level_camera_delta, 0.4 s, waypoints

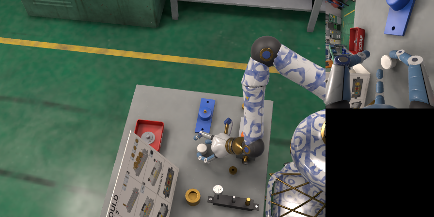R 17 1513 757, -67 63 38, 49 77 -41, 55, tips 0 -35 147, 30 17 146, -33 19 147. Base. Camera 1558, -7 85 52, 100 9 0

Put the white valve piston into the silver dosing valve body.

R499491500466520473501t500498499i501501500m502499500
